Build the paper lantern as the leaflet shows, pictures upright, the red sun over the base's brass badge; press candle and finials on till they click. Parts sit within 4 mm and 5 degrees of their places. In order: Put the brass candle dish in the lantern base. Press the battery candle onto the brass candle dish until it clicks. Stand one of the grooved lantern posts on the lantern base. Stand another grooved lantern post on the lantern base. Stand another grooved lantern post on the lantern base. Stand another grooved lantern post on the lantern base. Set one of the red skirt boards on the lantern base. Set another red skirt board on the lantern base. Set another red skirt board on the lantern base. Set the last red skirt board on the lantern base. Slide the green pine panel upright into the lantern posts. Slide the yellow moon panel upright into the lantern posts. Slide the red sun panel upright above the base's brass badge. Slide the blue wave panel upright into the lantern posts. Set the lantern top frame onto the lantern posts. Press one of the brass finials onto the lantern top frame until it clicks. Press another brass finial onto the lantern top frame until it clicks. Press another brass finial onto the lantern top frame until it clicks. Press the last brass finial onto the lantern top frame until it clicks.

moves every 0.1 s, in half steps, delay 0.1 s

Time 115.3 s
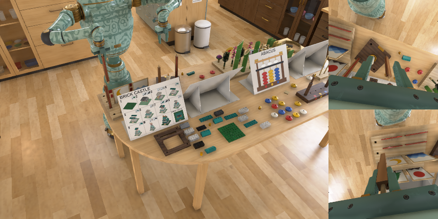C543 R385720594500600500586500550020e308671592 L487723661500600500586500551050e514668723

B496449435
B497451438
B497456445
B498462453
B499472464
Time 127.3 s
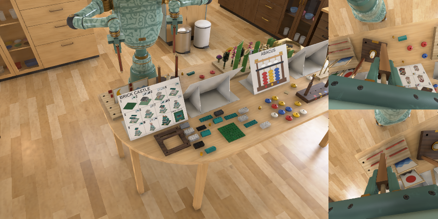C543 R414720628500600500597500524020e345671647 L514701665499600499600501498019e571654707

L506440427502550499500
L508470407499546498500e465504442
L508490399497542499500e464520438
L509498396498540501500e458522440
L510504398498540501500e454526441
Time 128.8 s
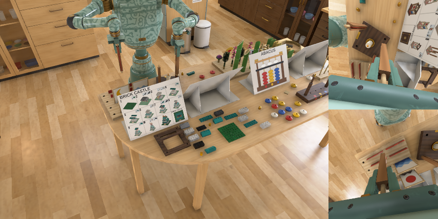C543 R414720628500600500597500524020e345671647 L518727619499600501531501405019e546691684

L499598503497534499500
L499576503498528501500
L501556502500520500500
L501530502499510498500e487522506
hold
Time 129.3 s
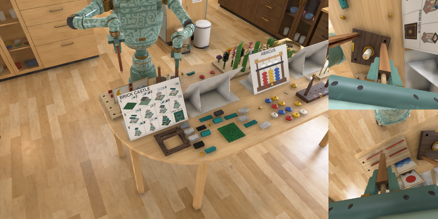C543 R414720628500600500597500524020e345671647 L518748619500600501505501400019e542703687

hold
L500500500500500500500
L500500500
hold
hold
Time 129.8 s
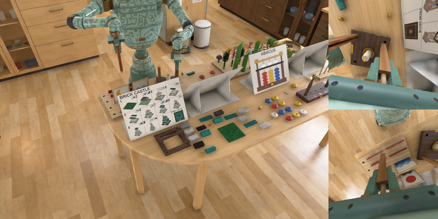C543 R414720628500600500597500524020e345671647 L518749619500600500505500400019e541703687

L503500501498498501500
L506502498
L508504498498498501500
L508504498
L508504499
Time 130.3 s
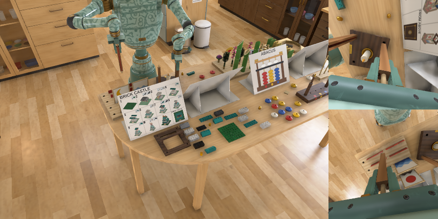C543 R414720628500600500597500524020e345671647 L519750618500600499506499400019e542704687

L506504500
L504506499
L502508499
L500510500
L498510501
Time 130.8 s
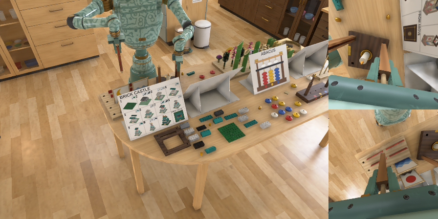C543 R414720628500600500597500524020e345671647 L520752618500600499506499400019e541704688

L499510503
L500498500
L500498500
hold
hold
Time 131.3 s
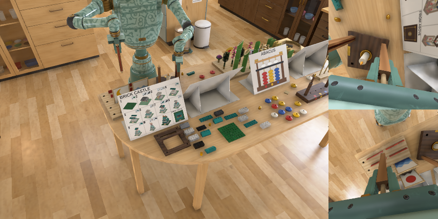C543 R414720628500600500597500524020e345671647 L520752618500600499506499400019e541705688

hold
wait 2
L499496503
L499494503
L501494502
L500496500501498497500
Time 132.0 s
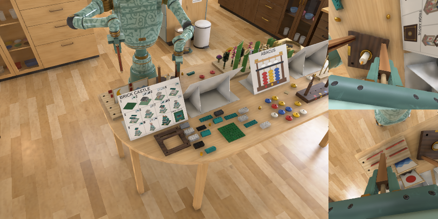C543 R414720628500600500597500524020e345671647 L520752618500600499506499400019e541704688

L500500500
L500506500
L500508500
L501508502
L501508502
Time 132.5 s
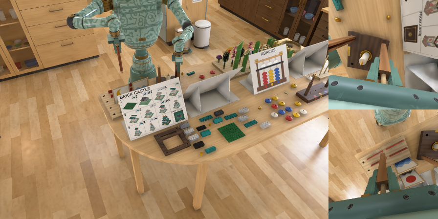C543 R414720628500600500597500524020e345671647 L520753618501600500507500400019e541705687

L501508502
L498508501
L498510501
L501510502
L501508502
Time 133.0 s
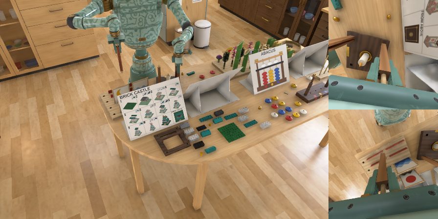C543 R414720628500600500597500524020e345671647 L520756618501600500507500400019e540706688

L501508502
L500508500
L500498500
hold
hold
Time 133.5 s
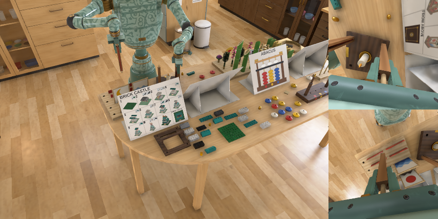C543 R414720628500600500597500524020e345671647 L520756618501600500507499400019e540706688

hold
hold
hold
L500500500500500500521
hold
hold
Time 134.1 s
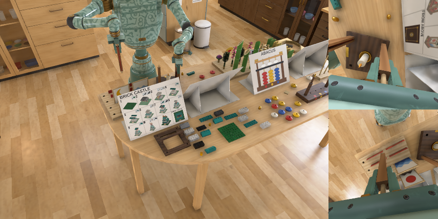C543 R414720628500600500597500524020e345671647 L520756618501600500507500400019e540706688

hold
hold
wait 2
L501498502
hold
hold
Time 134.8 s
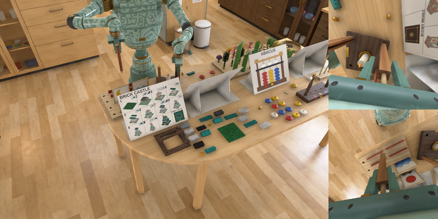C543 R414720628500600500597500524020e345671647 L520756618501600500507500400040e540706688

R505500503 L498496501
R526506510500502500500 L498478501
R550516520500504500500 L501454502
R574522529500506500500 L503426501
R589526535500506500500 L501408504500498500500
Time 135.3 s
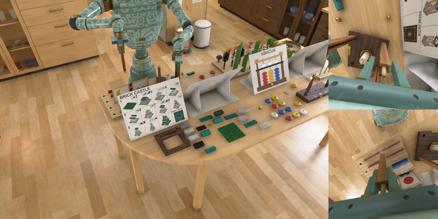C543 R424723632500600500598500521020e354672643 L520747618501600499507499400040e542702687

R593528535500506500500 L504412513500486500500
R594528537499506498500e588522478 L507428529503472501500
R596528539499508498500e591526484 L512452544503454501500
R596528537499508498500 L514476558503438501500
R594530537499506498500 L516486564503432501500
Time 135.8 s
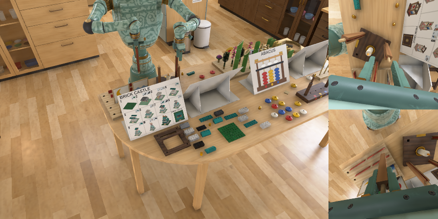C543 R450731641499600500599501515020e378677637 L523731627501600499538499408040e554692690

R596528537499506498500 L516486564503432501500
R593528535499508498500 L514486565503432501500e546478546
R591530536499508498500e591526517 L514488565503432501500
R586536533499506498500e585532523 L516488564502430499500
R576544528499506498500e574534527 L517488566502430499500
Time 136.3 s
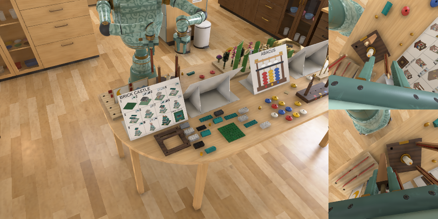C543 R475740650499600500600501509020e404682640 L527727644501600500586499449040e566686703

R546546519499506498500e545532521 L514486565501432502500
R519542508499506498500e517528514 L514486565501432502500
R503526501e502520508 L514486563503432501500
L512488559503436501500
L511490547503450501500
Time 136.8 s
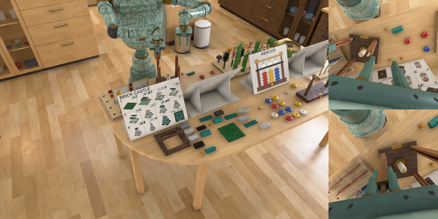C543 R481748652500600500600500505020e410688643 L531724660500600500600500509040e575678717

L508494531500466500500
R500500500 L503498516500482500500
hold
hold
L500498500
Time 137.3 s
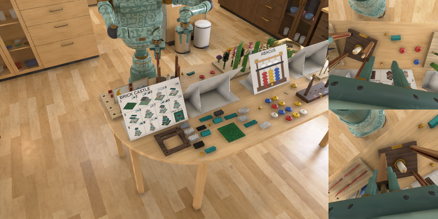C543 R481749652500600500600500505020e410688643 L532723664500600500597500524040e577676721

hold
R500502500499500503500
R502504499
R502506499
R502506499
R502506499
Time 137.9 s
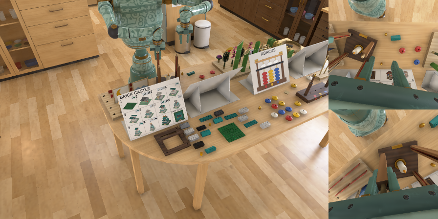C543 R482750652499600500600501505020e411689644 L532723664500600500597500524040e577676721

R502506499
R503508501
R500510500
R500510500
R498510501
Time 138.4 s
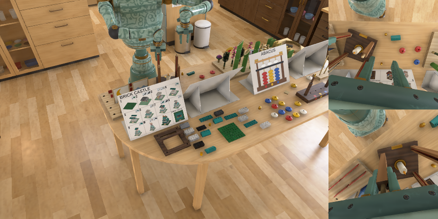C543 R482752652499600500600501505020e412690645 L532723664500600500597500524040e577676721

R498510501
R500510500
R500510500
R501510502
R498510501
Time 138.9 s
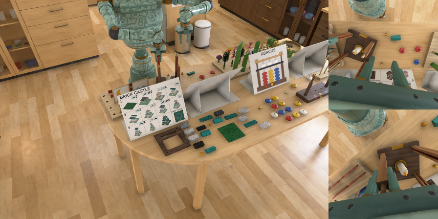C543 R482755652499600500600501505020e412692645 L532723664500600500597500524040e577676721

R498510501
R498510501
R500508500
R500498500
hold
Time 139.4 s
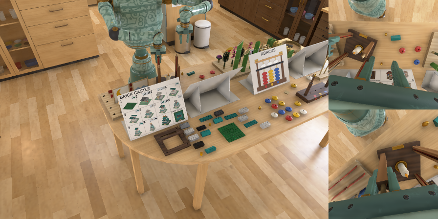C543 R482757652499600500600501505020e412693646 L532723664500600500597500524040e577676721

hold
hold
hold
hold
R500500500500500500520
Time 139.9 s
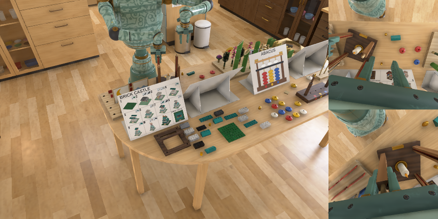C543 R482757652499600500600501505020e412693646 L532723664500600500597500524040e577676721

hold
hold
hold
hold
hold
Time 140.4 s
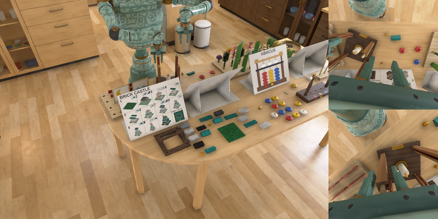C543 R482757652499600500600501505040e412693646 L532723664500600500597500524040e577676721

hold
hold
hold
R499478503
R499452503
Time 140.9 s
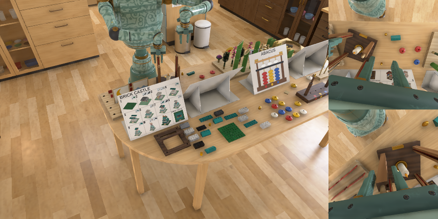C543 R482755652499600500600501505040e412692645 L532723664500600500597500524040e577676721

R498426501
R496414499500502500488
R476424491501508502500
R453452484501518502500
R428494472502528499500
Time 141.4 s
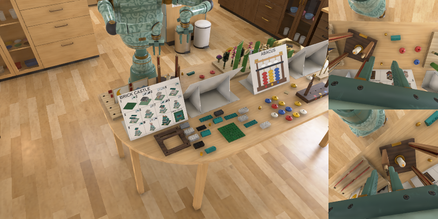C543 R477737650499600499600501498028e407678640 L532723664500600500597500524040e577676721

R413528465502536499500e411518484
R406544463500538500500
R407546465500538500500
R407546465501536502500
R406546463501538502500
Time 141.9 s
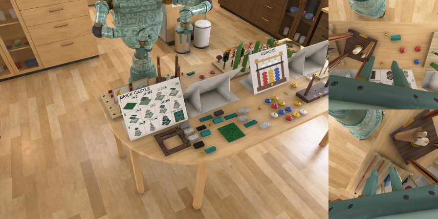C543 R453747641500600500594500465028e382684638 L532723664500600500597500524040e577676721

R406546463500538500500
R406544463500536500500e412524522
R406544463500536500500
R406546463500538500500
R409544464500538500500
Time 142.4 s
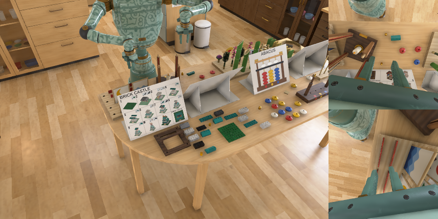C543 R427760631500600500575500434028e359689644 L532723664500600500597500524040e577676721

R409544464500536500500
R407544465498536501500
R412542467498536501500
R428532472500528500500
R450522480500520500500
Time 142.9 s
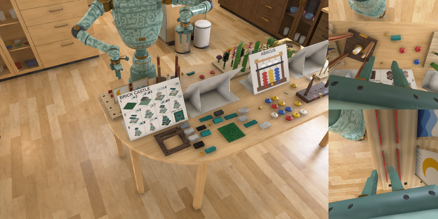C543 R403771622500600501549501413028e345691652 L532723664500600500597500524040e577676721

R474512490
R492504496498504501500
hold
R501498502500500500500
hold
R500502500
